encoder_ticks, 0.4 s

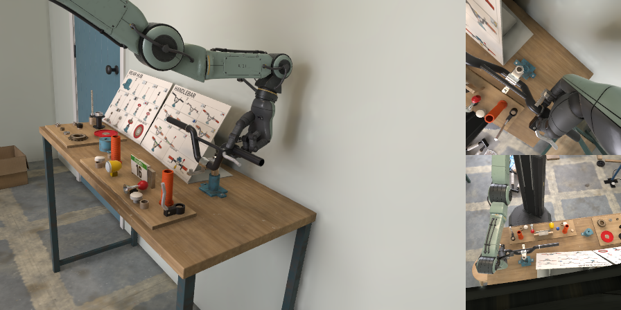R joints -21 52 40 -6 -109 -14, 615 195 191, -67 -47 -58, 48 31 -82, 11, tips 15 36 148, 21 77 149, 8 54 76, -14 51 67. Torso joints 754. Base. Camera 460 -720 498, 16 93 -33, 99 -13 11
1804,2643,2500,1985,807,1890,11,15,36,148,21,77,149,8,54,76,-14,51,67,754,0,0,2048

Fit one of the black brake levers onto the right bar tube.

1795,2641,2500,1992,806,1897,0,22,67,137,26,49,138,8,54,76,-14,51,67,754,0,0,2048
